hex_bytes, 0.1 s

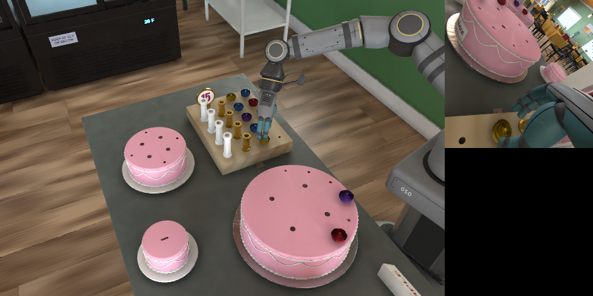R 110 724 793, 1 100 -1, -38 0 -93, 39, tips 12 14 104, 20 65 105, 6 65 106. Base. Camera 1571, -1 70 71, 100 2 0

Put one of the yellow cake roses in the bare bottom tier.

80080080080080080084B800800800800800800800800800800800800
